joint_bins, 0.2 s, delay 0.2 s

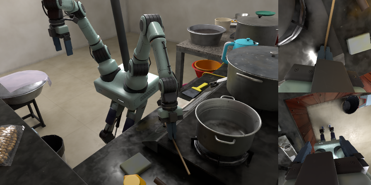R joints -50 18 -4 69 -18 102 42, 297 4 308, 0 0 -100, 0 -100 0, 94. L joints 56 4 -3 112 -4 24 -3, 187 584 16, 20 28 -94, 82 -58 0, 6. Torso joints 303. Camera 773 977 669, -61 -60 -52, -68 73 -4

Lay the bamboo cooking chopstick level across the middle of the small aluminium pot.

128 128 128 128 128 128 128 255 127 119 128 123 128 143 128 0 128
